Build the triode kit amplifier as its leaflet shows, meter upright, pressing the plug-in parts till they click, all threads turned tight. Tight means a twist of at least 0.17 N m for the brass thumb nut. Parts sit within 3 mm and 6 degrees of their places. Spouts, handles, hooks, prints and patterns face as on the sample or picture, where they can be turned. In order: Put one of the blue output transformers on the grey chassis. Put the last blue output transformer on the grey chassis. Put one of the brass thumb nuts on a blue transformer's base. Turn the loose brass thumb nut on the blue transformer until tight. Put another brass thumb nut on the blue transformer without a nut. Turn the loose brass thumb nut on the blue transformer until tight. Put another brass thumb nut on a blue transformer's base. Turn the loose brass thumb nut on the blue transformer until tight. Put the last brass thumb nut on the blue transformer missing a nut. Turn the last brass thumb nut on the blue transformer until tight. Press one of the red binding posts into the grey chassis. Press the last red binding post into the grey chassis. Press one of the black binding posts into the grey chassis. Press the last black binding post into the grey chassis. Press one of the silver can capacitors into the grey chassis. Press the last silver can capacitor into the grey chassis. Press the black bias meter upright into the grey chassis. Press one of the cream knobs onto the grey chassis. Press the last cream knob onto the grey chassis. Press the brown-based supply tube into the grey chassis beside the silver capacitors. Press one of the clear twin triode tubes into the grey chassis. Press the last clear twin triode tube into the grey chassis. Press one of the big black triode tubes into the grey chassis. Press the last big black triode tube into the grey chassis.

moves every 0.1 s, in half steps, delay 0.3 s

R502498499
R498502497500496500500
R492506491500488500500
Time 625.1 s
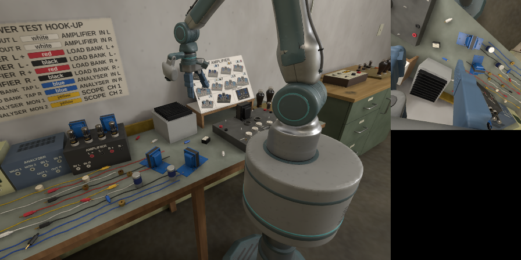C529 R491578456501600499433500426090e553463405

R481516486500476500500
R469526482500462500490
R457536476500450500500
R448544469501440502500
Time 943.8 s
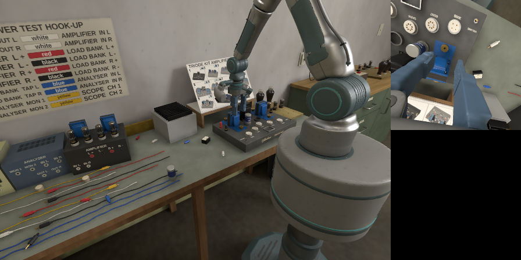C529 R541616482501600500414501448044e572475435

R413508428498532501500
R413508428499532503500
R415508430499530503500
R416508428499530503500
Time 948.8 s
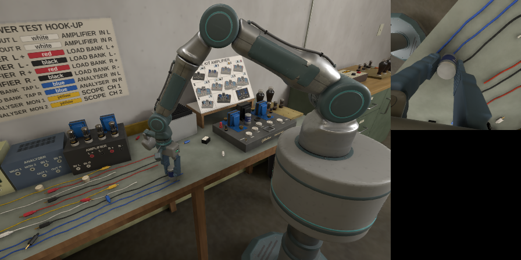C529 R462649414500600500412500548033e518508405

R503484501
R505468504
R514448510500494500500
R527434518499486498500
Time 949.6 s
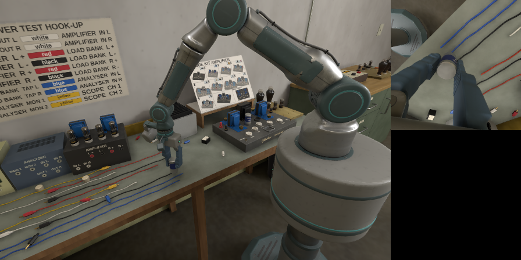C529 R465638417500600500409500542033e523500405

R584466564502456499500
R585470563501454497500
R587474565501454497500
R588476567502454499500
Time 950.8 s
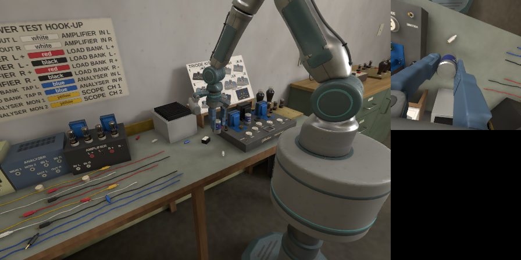C529 R517618458499600499416499446033e559476424

R587480565503456498500
R588480567502454499500
R588480567501454497500
R586478568501454497500
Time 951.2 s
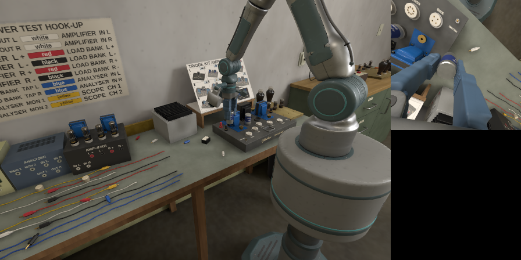C529 R536614472499600499438499421033e570473429

R586480568503454498500
R588484567503454498500
R588488567502452496500
R587496565501452497500
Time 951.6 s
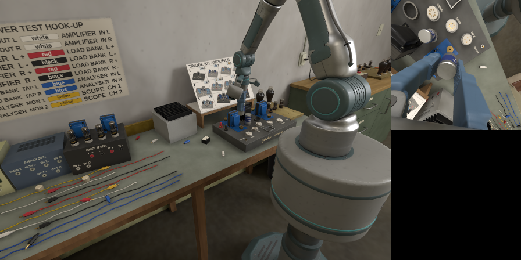C529 R554610486499600499469499405033e581472433

R584508564501456497500
R579520560502458499500
R565534550502464499500
R550546536503474498500
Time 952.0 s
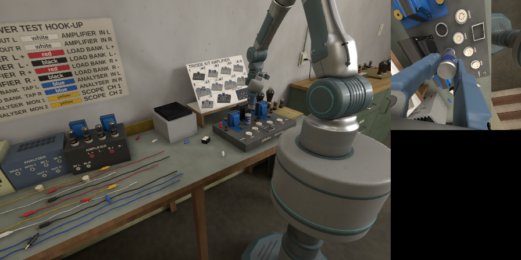C529 R572609501499600499503499400033e589473439

R532556522502484496500
R515556512502490499500
R505544504
R502530499
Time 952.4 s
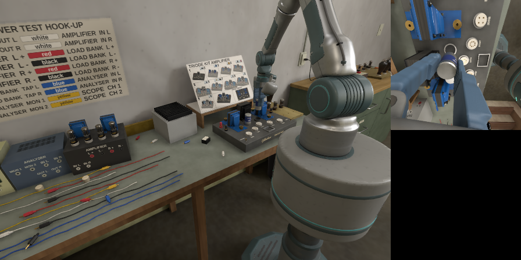C529 R585618511499600499527500404033e595479450

R501514497
hold
hold
hold
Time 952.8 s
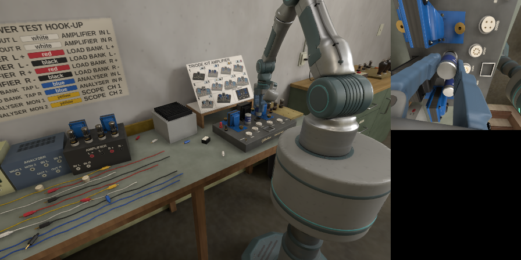C529 R586627512500600499530500404033e595485457

hold
R498496497
R497496495
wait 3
R499506496
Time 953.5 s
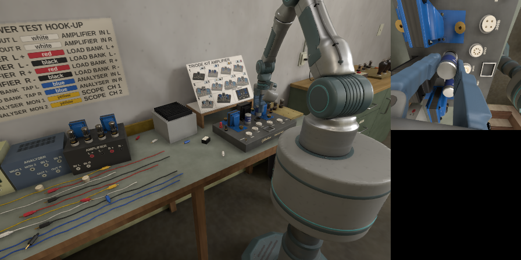C529 R586627512500600500529500404033e595485457

R498514497500498500500
R498514497
R498508497
R499504496
R499502496
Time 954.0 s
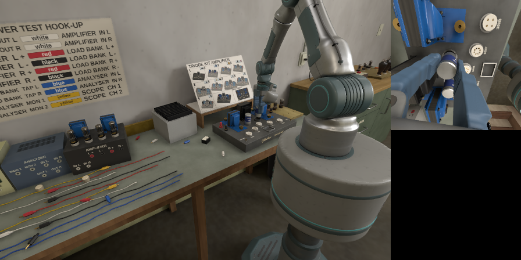C529 R586629512500600499530500405033e594486459

R501500497
hold
hold
hold
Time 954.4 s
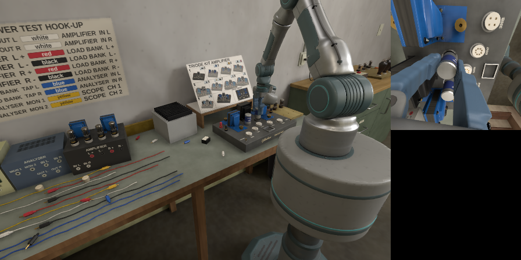C529 R585630511500600499530499405033e594487459

R502498499
R503500501
R502502499
R501502497
R501506497
R499508498
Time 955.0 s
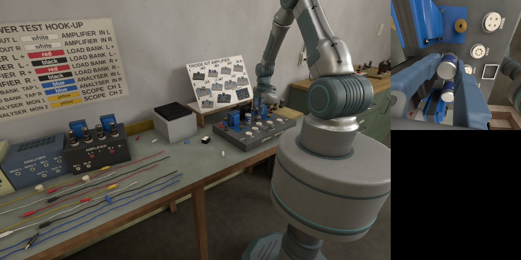C529 R586631512500600499530500405033e594487460

hold
hold
R501498497
hold
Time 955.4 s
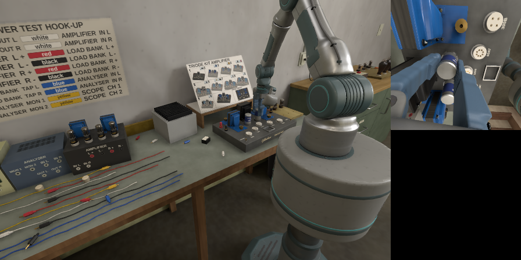C529 R585633512500600499530500405033e594488461

R501498497
R501506497
R501514497
R501518497
R501520497
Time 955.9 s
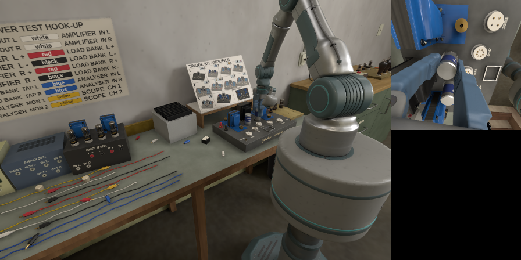C529 R586633512500600499530500405033e594488461

R501528497
R501534497
R501534497
hold
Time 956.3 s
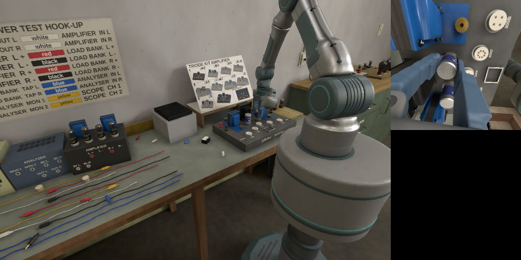C529 R585635512499600501530501405033e594490462

hold
R501518497
R501504497
R501498497
R501494497
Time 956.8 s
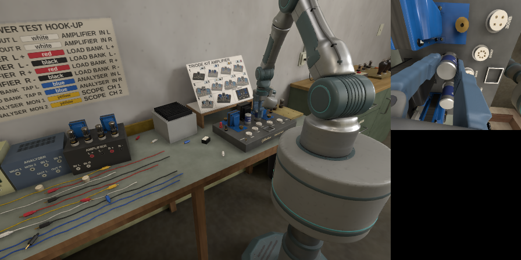C529 R585635512499600501531501405033e594490463

hold
R501492497
hold
hold
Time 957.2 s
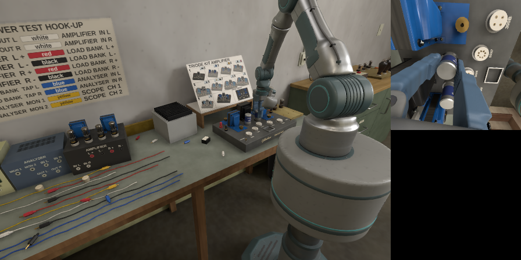C529 R585635512500600500531500405033e594490462

R501494497500502500511
hold
hold
hold
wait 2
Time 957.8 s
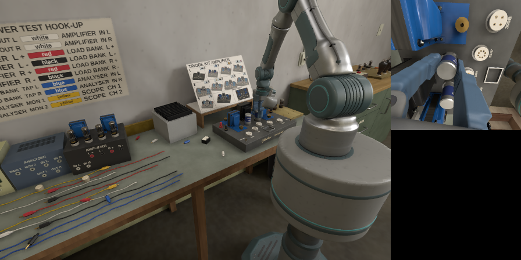C529 R586635512500600500531500405039e594489462

R501490497
R501478494
R501456494
R499434496
R487420492500504500500
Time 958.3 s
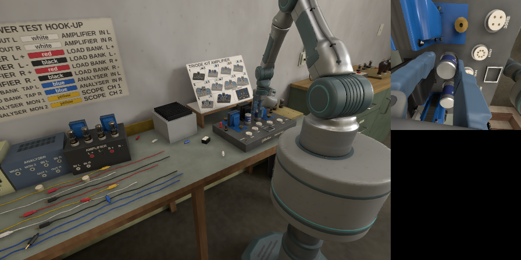C529 R586634511500600500530500405044e594489461

R464414483499510498500
R439426473499516498500
R417448466500524500500
R404472461499528503515
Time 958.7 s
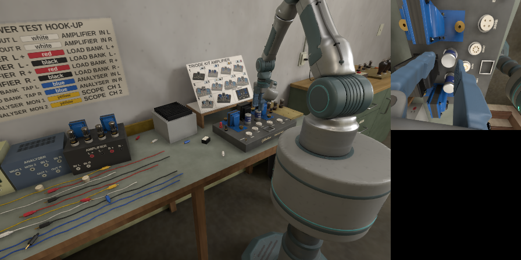C529 R585622511500600500529500404044e594482453

R397488458499530503500
R397498458498530501500
R396506459498530501500
R396512459499530503500
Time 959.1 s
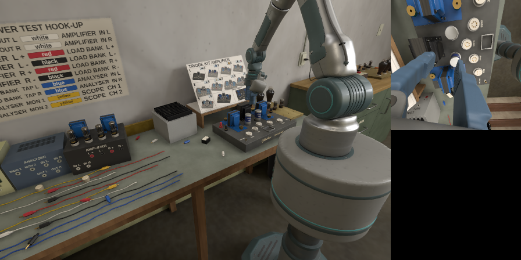C529 R568610504500600500513500401044e588475443

R397516458499530503500
R397520458499530503500
R397524458499530503500
R400530458499530503500
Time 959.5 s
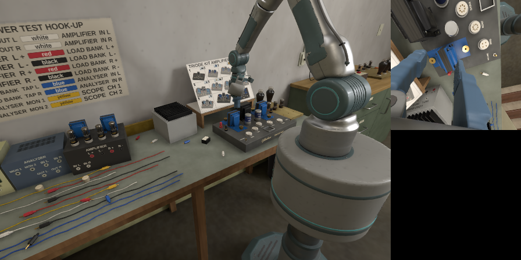C529 R546611496501600500490500401059e577476440

R404536461499528503500
R408546463501526502500
R415558466501526502500
R428568471499522503500
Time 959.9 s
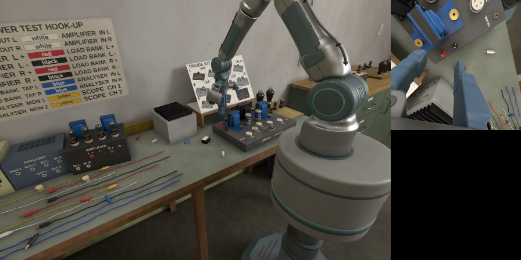C529 R525617487501600500468500405059e565481439

R447576478499516503500
R467578486499510503500
R483572492
R496556498
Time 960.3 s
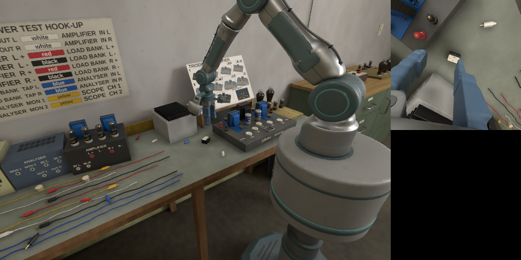C529 R507629480501600500451500413059e550490440

R502538499
R502522499
hold
R502500499
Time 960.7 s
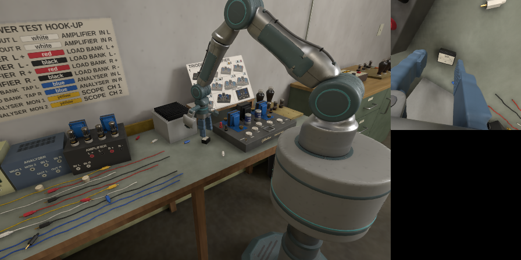C529 R502644478501600500447500415059e542500444

hold
hold
hold
hold
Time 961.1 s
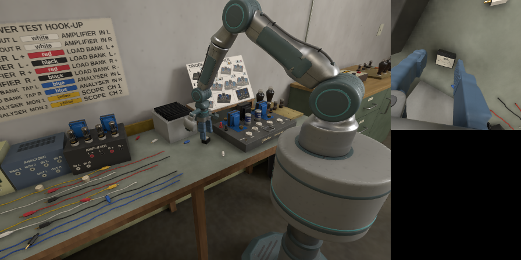C529 R502647478500600500447500415059e541502445

R503498501
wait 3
R499504498500502500500
R499510498
R499520498
R500524500
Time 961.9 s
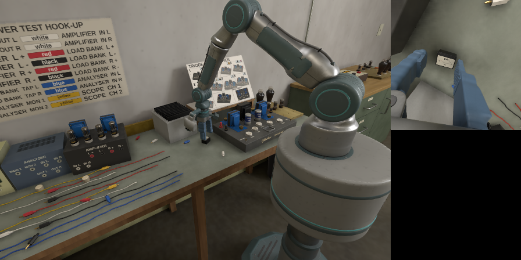C529 R502647478500600500447500415059e541502445

R504522502
R507514503
R505504504
hold
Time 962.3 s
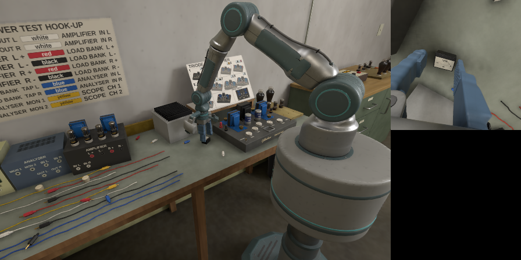C529 R501651478500600500446500416059e540506446

hold
R502498499500500500496
hold
R502498499500500500460
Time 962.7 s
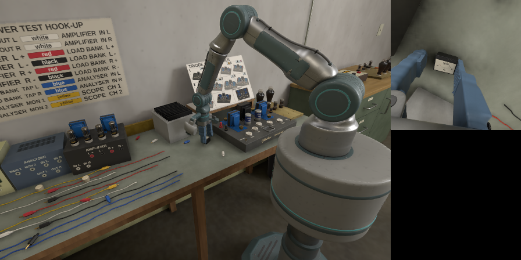C529 R502653479500600500446500416059e539507448

R502498499500500500460
R502498499500500500460
R502498499500500500490
R502498499501500502490
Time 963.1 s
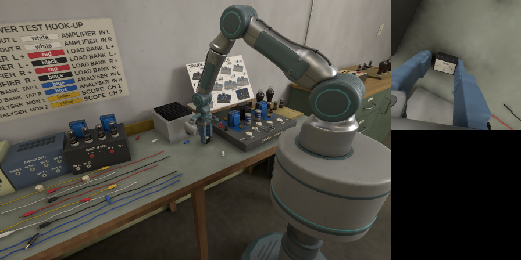C529 R502653479500600499446500416044e539507448

R502498499501500502490
hold
hold
hold
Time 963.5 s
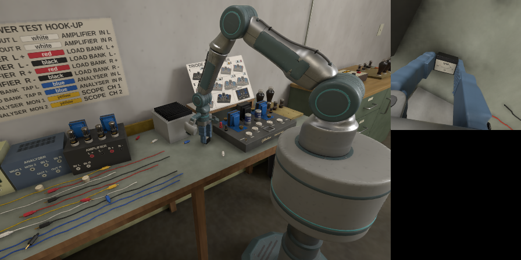C529 R502653479500600500446500416043e539507448

hold
R502484499
R502470499
R502448499
R504430499499502498500
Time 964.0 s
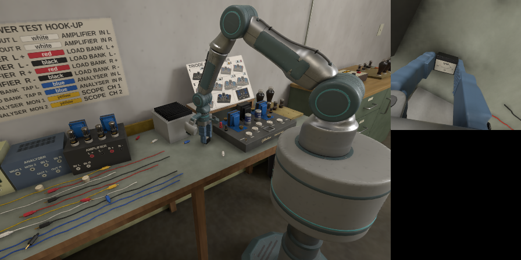C529 R502653479500600500446500416043e539507448

R514410500
R531404499500504500500
R555410499500508500500
R575424501499512498500
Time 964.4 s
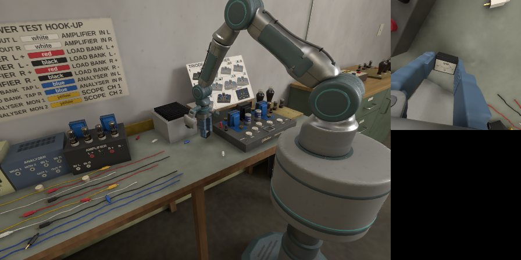C529 R502641480500600500446500416043e543500445

R589440501499512498500
R597452501499514498500
R602462502501516497500
R605468502501516497500
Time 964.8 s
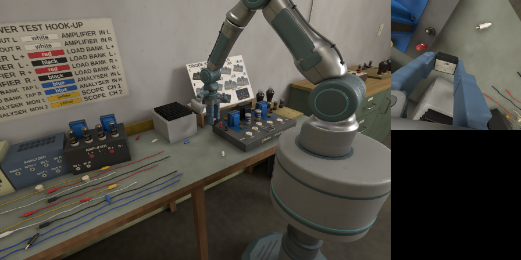C529 R515624480499600500440499420043e555486439

R607474501500514500500
R607480501500514500500
R609486502501516497500
R609490502501516497500
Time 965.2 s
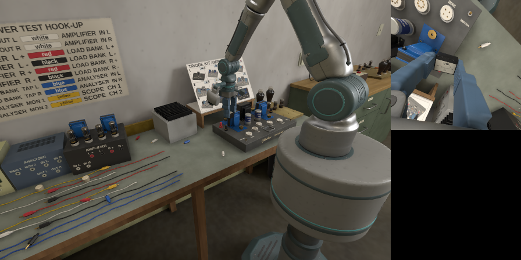C529 R539615480499600500431499428043e573474434

R608496500501516497500
R608502500501516497500
R604514501501516497500
R597526501501514497500
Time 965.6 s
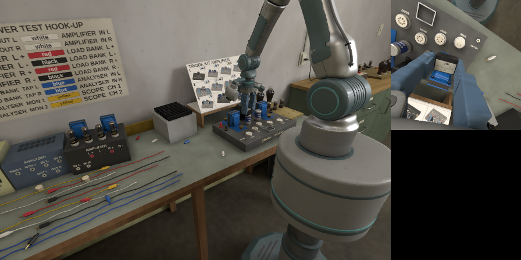C529 R560613481499600500424499435043e582471433

R578542501501510497500
R558552500501508497500
R535558498
R518556498500502500500
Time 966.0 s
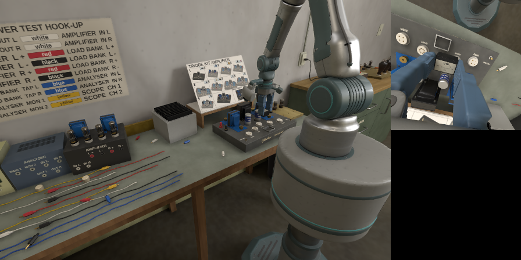C529 R581617482499600500417499444043e592470435

R508544497
R503528498
R501512497
hold
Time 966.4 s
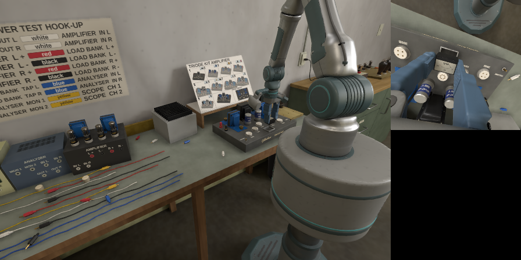C529 R587630482499600499416499447043e594476446

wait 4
R498496497
hold
hold
R501498497
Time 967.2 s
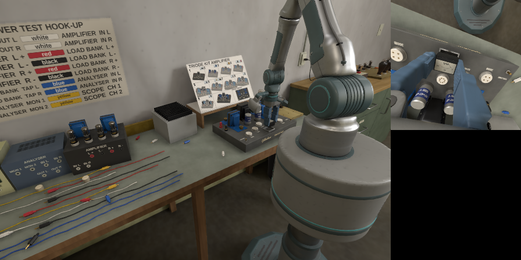C529 R587633482499600500416499446043e594479450

hold
R501502497
R501510497
R502514499
R502514499
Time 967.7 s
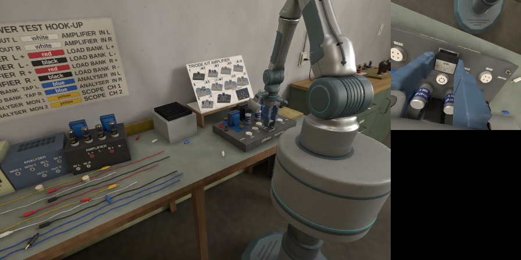C529 R587633482499600500416499446043e594479449

R501508497
R501504497
hold
hold
